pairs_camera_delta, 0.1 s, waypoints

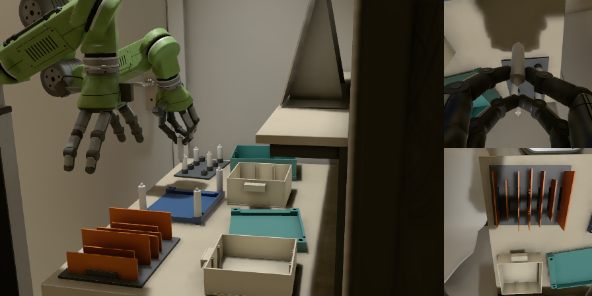R -200 19 917, 2 97 25, 23 -25 94, 126, tips 18 -101 127, 18 102 129, -18 102 129, -18 -102 129. L -102 -31 1381, 18 82 54, -89 -9 44, 9, tips 18 12 145, 18 -13 146, -18 -4 145, -18 6 146. Base. Camera 447, -2 -97 -25

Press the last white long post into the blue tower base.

R: position x=+1 y=+0 z=+0 rotation rx=+0.0 ry=+0.0 rz=-0.1 thumb thumb_x=+0 thumb_y=+0 thumb_z=-1 index index_x=+0 index_y=+1 index_z=-1 middle middle_x=+0 middle_y=+1 middle_z=-1 ring ring_x=+0 ring_y=-1 ring_z=-1 | L: position x=-17 y=+30 z=-36 rotation rx=-0.5 ry=+0.8 rz=+0.6 grip=-9 thumb thumb_x=+0 thumb_y=-25 thumb_z=-14 index index_x=+0 index_y=+36 index_z=-21 middle middle_x=+0 middle_y=+34 middle_z=-25 ring ring_x=+0 ring_y=-34 ring_z=-24 | base forward=+1 left=+0 turn_left=+0.0
